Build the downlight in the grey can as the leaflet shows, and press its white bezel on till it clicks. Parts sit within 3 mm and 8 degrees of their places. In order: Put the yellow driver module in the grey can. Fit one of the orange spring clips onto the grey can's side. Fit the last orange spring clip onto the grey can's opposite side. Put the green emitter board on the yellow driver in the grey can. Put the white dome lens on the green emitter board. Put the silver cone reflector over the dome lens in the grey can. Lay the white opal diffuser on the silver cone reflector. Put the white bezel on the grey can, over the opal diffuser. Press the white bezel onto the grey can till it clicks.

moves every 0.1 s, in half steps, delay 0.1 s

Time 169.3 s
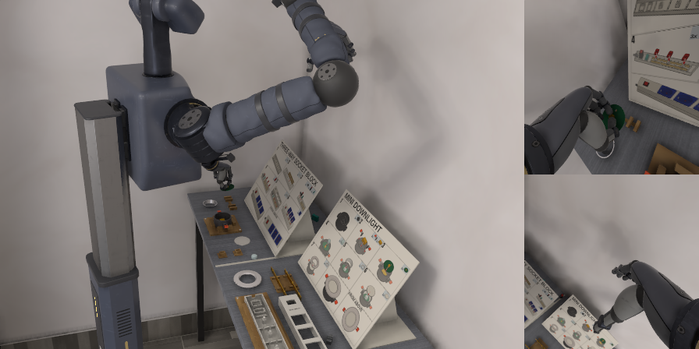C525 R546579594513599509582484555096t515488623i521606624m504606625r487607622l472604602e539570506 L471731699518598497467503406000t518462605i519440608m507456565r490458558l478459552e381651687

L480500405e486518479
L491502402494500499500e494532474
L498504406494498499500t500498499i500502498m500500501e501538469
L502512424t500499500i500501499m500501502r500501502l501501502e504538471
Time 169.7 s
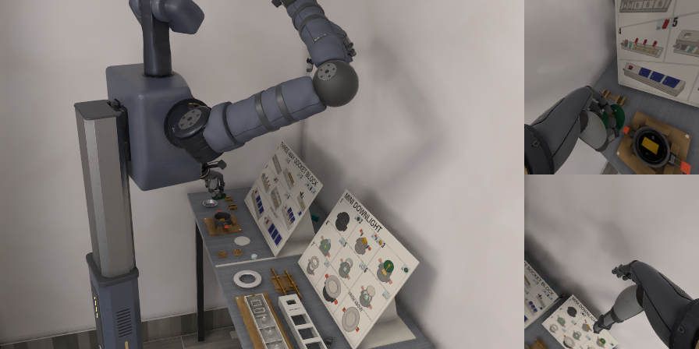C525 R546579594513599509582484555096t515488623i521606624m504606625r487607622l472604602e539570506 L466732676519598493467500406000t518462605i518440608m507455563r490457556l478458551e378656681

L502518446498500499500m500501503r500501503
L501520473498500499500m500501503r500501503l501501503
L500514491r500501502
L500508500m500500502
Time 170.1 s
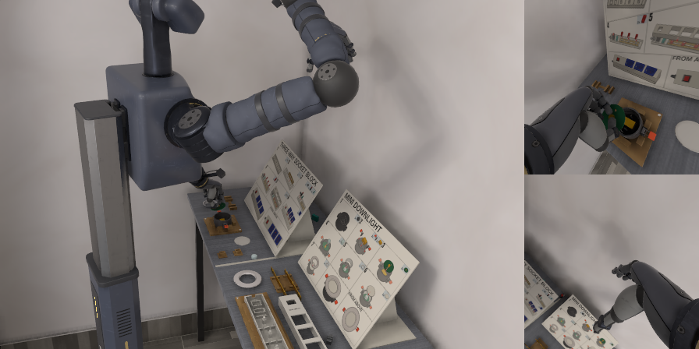C525 R546579594513599509582484555096t515488623i521606624m504606625r487607622l472604602e539570506 L466735667520598492468499405000t518463606i518440607m507456566r490458559l479459553e379661677

hold
hold
hold
hold
L512506495497502494500
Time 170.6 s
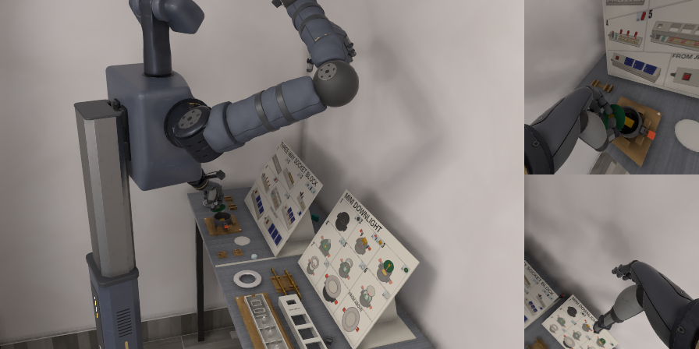C525 R546579594513599509582484555096t515488623i521606624m504606625r487607622l472604602e539570506 L466736667520598492468498405000t518463606i518440607m507456568r490459560l479459554e379661677

L523514487492504489500
L524522485492504489500
L519526490495504493500
L510524494497502496500
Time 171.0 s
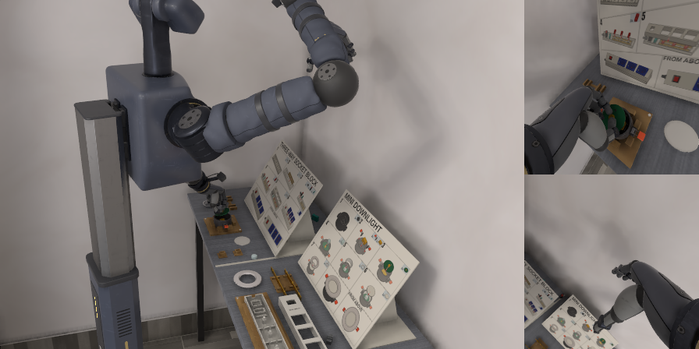C525 R546579594513599509582484555096t515488623i521606624m504606625r487607622l472604602e539570506 L471740664526596486465496406000t518463606i518440607m507456568r490459560l479459554e380664675

L504516497
L497508501501500503500
L495506502502500508500
L497506501505500516500
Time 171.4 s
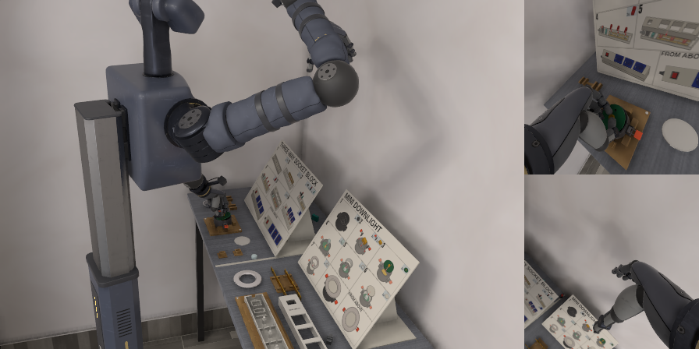C525 R546579594513599509582484555096t515488623i521606624m504606625r487607622l472604602e539570506 L471742664524596487465496406000t518463606i518440607m507456568r490459560l479459554e381665674

L500508500508500523500
L503506499511500526500i500501500
L504506497509500525500
L503502499505500516500
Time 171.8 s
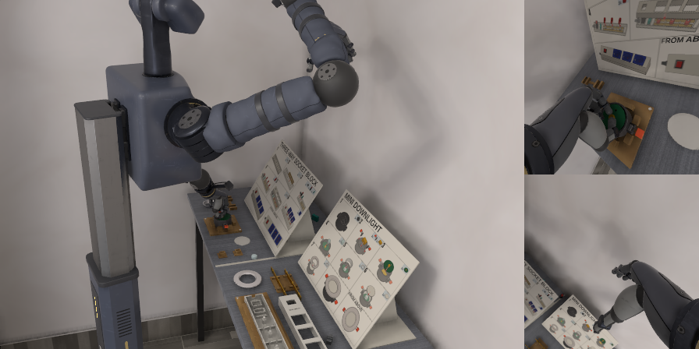C525 R546579594513599509582484555096t515488623i521606624m504606625r487607622l472604602e539570506 L471744664507600493466496406000t518463606i518440608m507456568r490459560l479459554e387670672

hold
hold
L500502500t500498499
Lt500499499
hold
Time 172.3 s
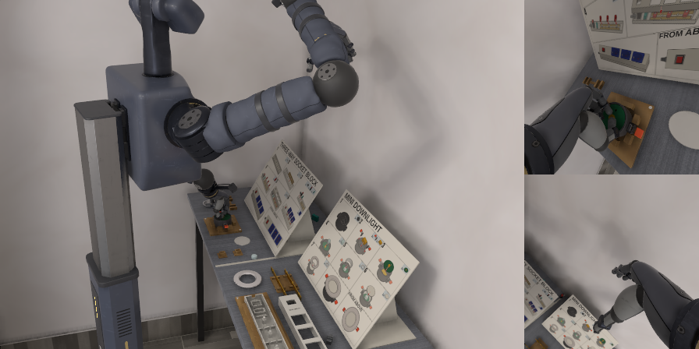C525 R546579594513599509582484555096t515488623i521606624m504606625r487607622l472604602e539570506 L471744664504600494466496406000t518463606i518440608m507456568r490459560l479459554e388670672

Lt500501500i500499500
Lt500502500i500498500
hold
Lt500502500i500498500
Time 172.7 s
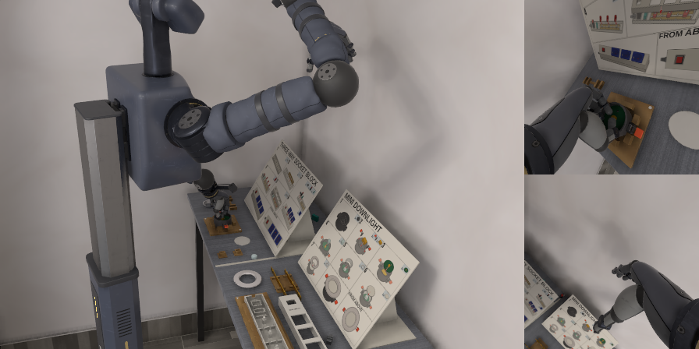C525 R546579594513599509582484555096t515488623i521606624m504606625r487607622l472604602e539570506 L471744664504600494466496406001t518464606i518440607m507456568r490459560l479459554e388670672

L500500500
L500496500i499498500
L499490502i499498501
L499478502t500501501i500500501m500500502r500500502l500501501e502492513
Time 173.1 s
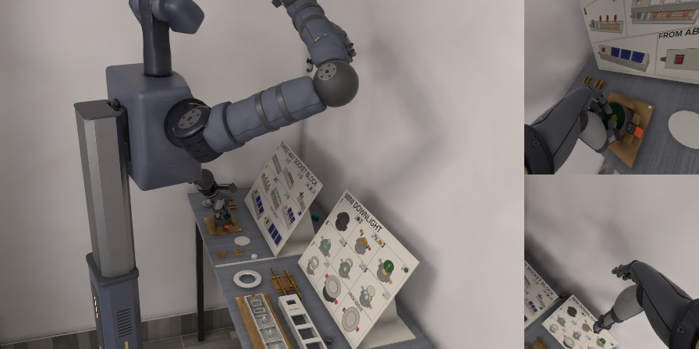C525 R546579594513599509582484555096t515488623i521606624m504606625r487607622l472604602e539570506 L471744664504600494466496406003t518465606i518438607m507456568r490459560l479459554e388670672

L500466500502500501500t500502501m500501504r500501503l500501503
L500452500504500502500m500501505r500501504l500501504
L495444502505500503500t500502500r500501503
L491460504510500503500m499500503r500500502
